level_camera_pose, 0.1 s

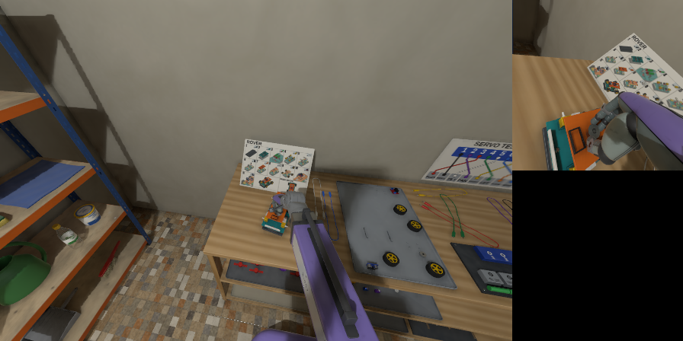R 105 766 582, -1 100 -2, -25 1 97, 19, tips 15 31 121, 23 65 123, 6 63 123, -8 28 68, -16 31 58. Base. Camera 1680, 0 65 76, 100 0 0
R526692395499600498475501597019t500500500i500500500m500500500r500500500l500500500 B500500500

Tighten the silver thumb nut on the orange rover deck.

R526692395500600500520501598004t502510497i500495499m500493498r500500497
